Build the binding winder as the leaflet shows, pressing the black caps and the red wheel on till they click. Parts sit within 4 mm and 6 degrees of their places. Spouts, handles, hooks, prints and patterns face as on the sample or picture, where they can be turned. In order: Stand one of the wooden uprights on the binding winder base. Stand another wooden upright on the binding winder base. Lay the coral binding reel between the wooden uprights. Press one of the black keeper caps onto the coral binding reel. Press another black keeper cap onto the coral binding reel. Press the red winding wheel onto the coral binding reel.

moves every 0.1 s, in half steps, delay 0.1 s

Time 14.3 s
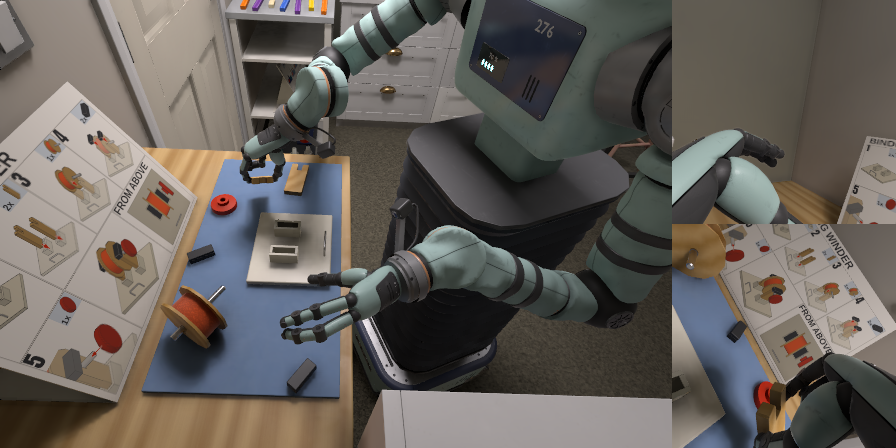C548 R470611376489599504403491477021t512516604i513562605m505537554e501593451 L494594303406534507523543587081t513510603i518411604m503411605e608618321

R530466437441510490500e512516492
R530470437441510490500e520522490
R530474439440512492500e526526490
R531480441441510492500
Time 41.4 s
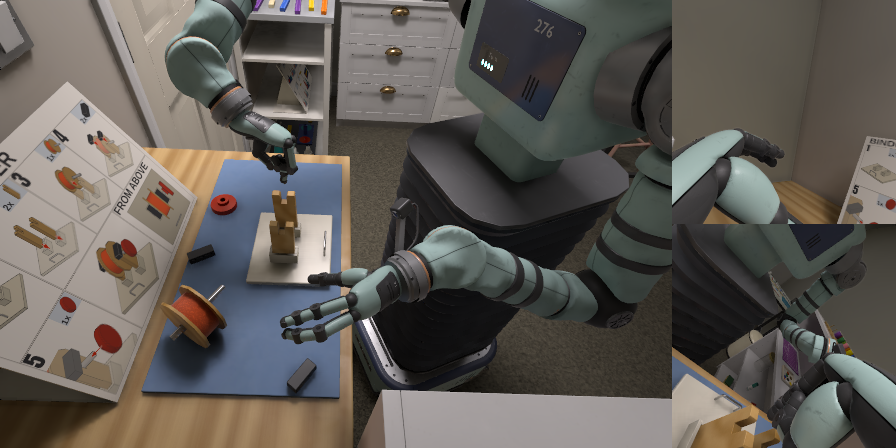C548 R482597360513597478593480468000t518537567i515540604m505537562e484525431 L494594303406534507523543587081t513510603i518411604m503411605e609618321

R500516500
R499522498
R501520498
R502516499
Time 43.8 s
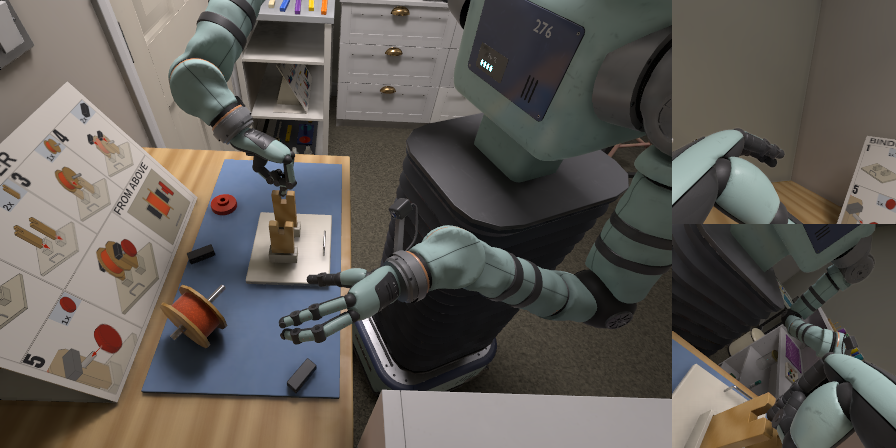C548 R481602359513597478593480468000t518537567i515538603m505537562e483528430 L494594303406534507523543587081t513510603i518411604m503411605e609618321

R501490502i500501500
R501496502i499503501
hold
Ri500501500
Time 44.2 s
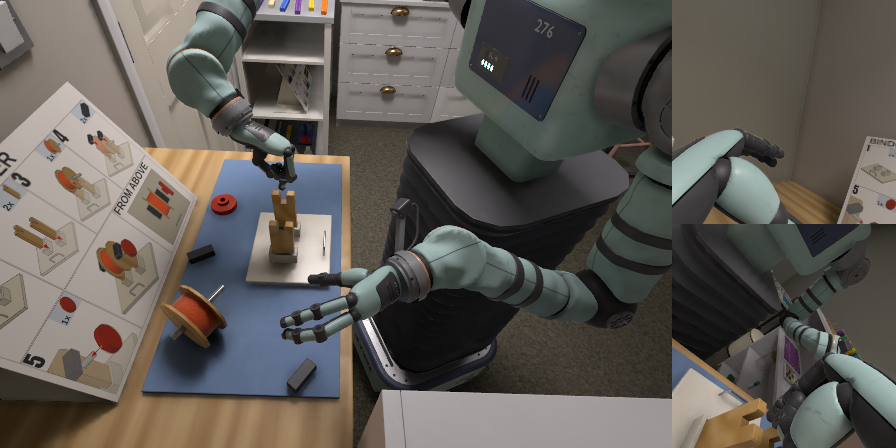C548 R481600359513597478593480468000t518537567i515538604m505537562e483528430 L494594303406534507523543587081t513510603i518411604m503411605e608618321

Ri500501500
R502502501i500500501
R502508501
R501510502
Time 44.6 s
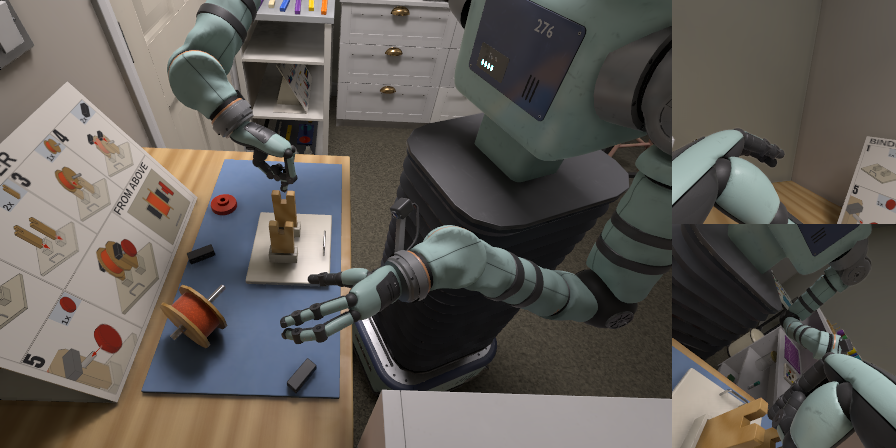C548 R481601359513597478593480468000t518537567i514541605m505537562e483528430 L494594303406534507523543587081t513510603i518411604m503411605e609618321

R501512504
R503512503
R502510501
R502510501
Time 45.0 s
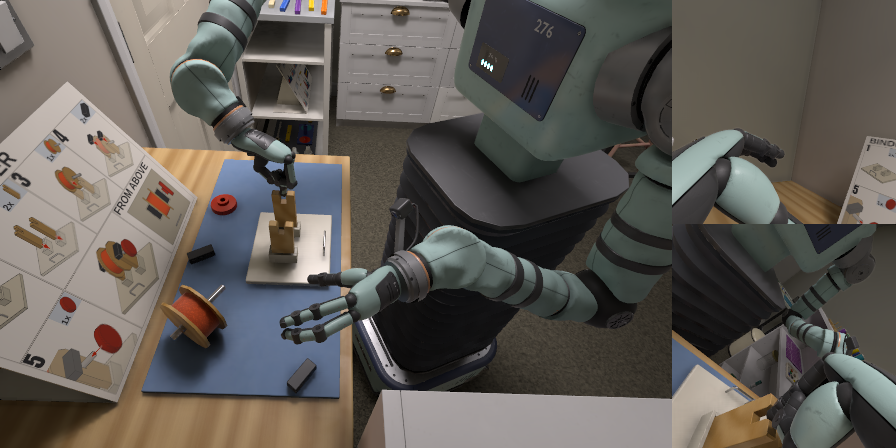C548 R481604360513597478593480468000t518537567i515538604m505537562e483530430 L494594303406534507523543587081t513510603i518411604m503411605e608618321

R504510501
R504510501
R502508501
hold
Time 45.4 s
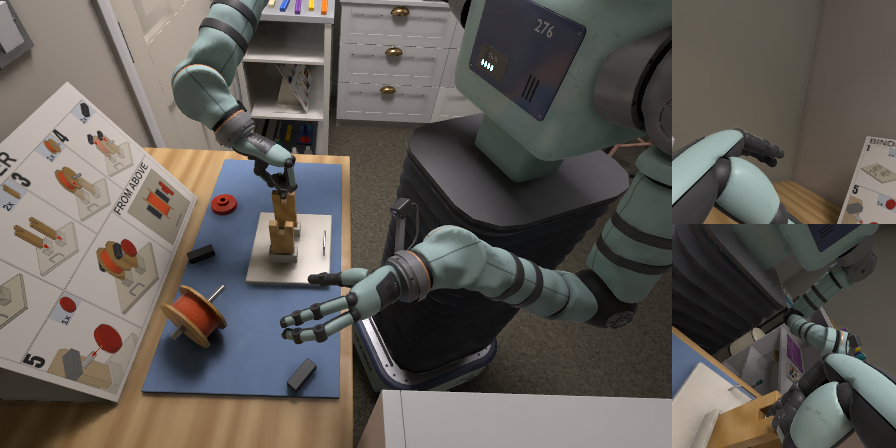C548 R481606360513597478593480468000t518537567i515538604m505537562e483532429 L494594303406534507523543587081t513510603i518411604m503411605e609618321

Ri499503501
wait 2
R504504501i499504501
R504506501i499505501
R504510501
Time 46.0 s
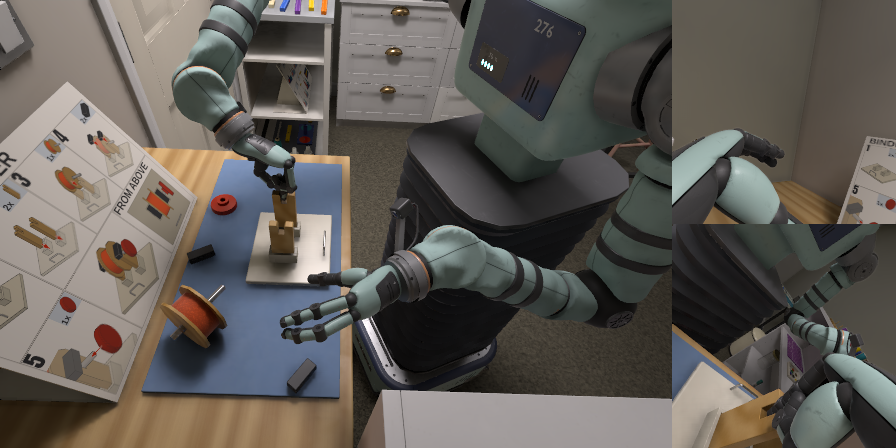C548 R481607360513597478593480468000t518537567i515539604m505537562e483532429 L494594303406534507523543587081t513510603i518411604m503411605e608618321

R504512501
R504514499i499505502
R504516499i499505502
R502518501
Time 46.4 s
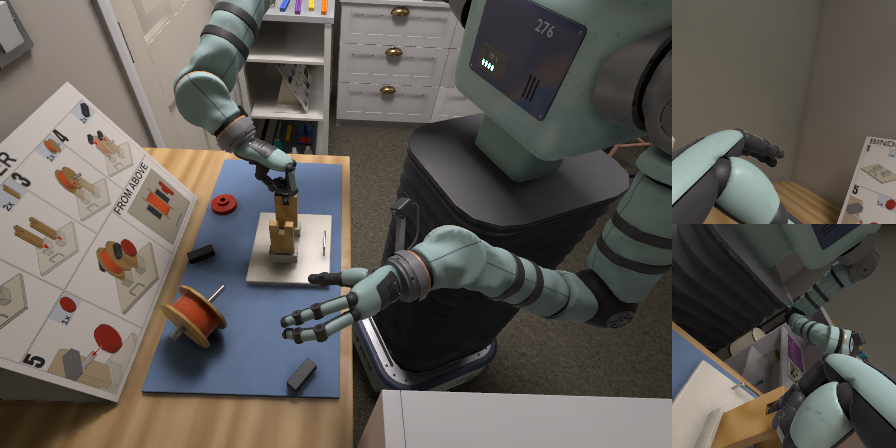C548 R482608359513597477592480468000t518537567i514544606m505537562e483534428 L494594303406534507523543587081t513510603i518411604m503411605e608618321

R501522502i500501500
R501524502i500500499
hold
R499522502i500501500
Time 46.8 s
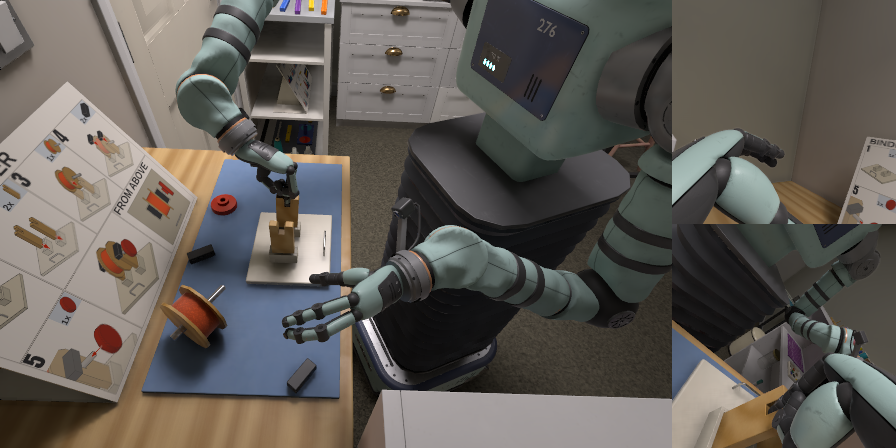C548 R482609359513596477592480468000t518537567i514541605m505537562e483535428 L494594303406534507523543587081t513510603i518411604m503411605e608618321

Ri500501500
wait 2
R499518504
hold
R498520507
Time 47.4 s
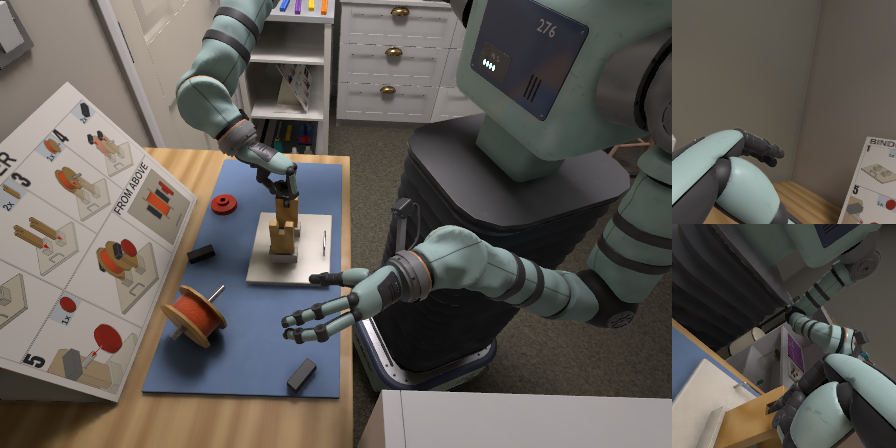C548 R482609359513596477592479468000t518537567i514541605m505537562e483535428 L494594303406534507523543587081t513510603i518411604m503411605e608618321

R496520507
R496522507
R498524507
R497526505
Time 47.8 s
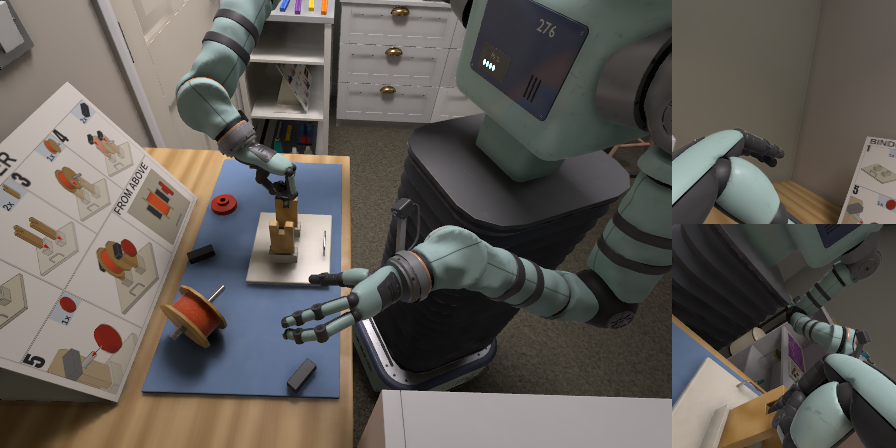C548 R481611360514596477592479468000t518537567i514542605m505537562e483536429 L494594303406534507523543587081t513510603i518411604m503411605e608618321

R499526504i500500499
R499524504i500500499
R499526504i500500499
Ri500500499
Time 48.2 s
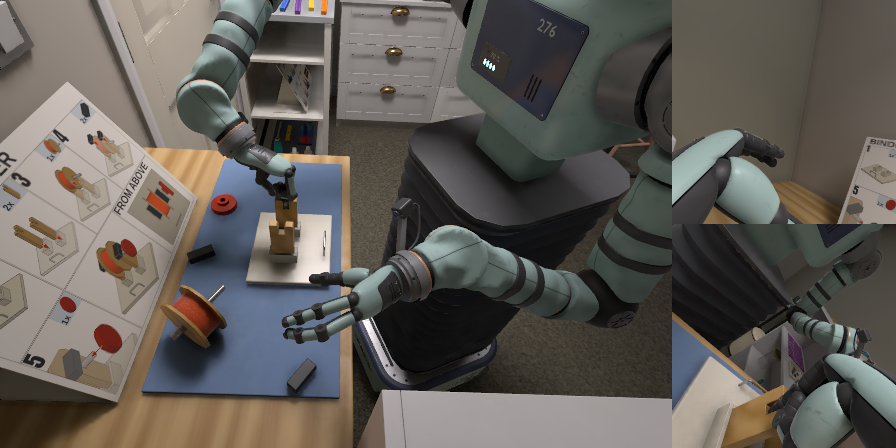C548 R481611360514596477592479468000t518537567i514542605m505537562e483537428 L494594303406534507523543587081t513510603i518411604m503411605e608618321

Ri500500499
Ri500500499
Ri500501499
Ri500501499
R499520502
R499514502
R501500502i500501500e501490498
R501486502e501480498
R501472502i500502500
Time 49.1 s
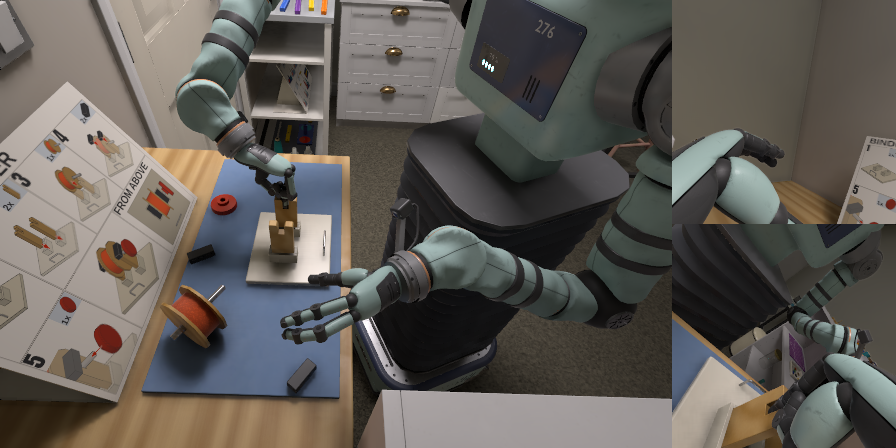C548 R481611360514597478592480468000t518537567i514542605m505537562e483536428 L494594303406535507523543588081t513510603i518411604m503411605e608619321

R503460503i500502500
R505462503i499503500
R505472503
R502486501i500501500
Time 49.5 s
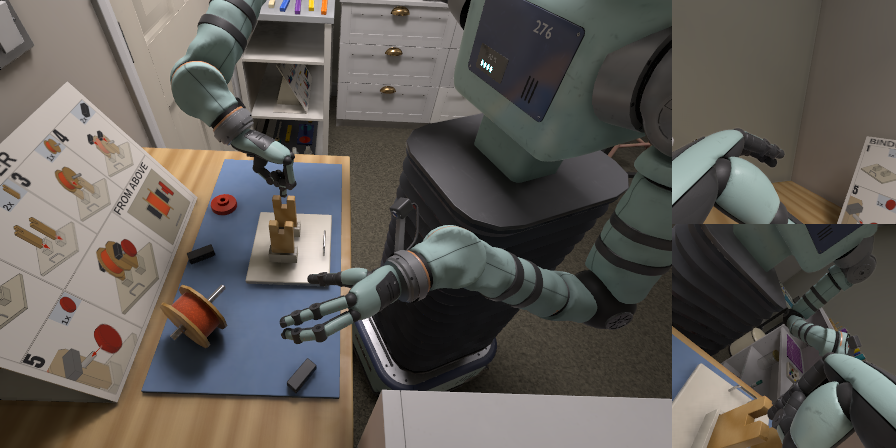C548 R481604360513597478593480468000t518537567i514541605m505537562e483530430 L494594303406534507523543587081t513510603i518411604m503411605e608619321

R500494500i500499500
hold
Ri500501500
hold
